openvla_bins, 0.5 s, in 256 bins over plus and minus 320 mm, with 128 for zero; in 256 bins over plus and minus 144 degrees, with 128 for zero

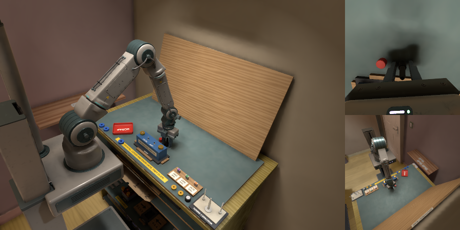R -31 163 1297, -6 82 56, 83 36 -43, 32. Base. Camera 1700, 7 -83 -56

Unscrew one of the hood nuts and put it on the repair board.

128 107 108 126 156 147 87 128 128 128
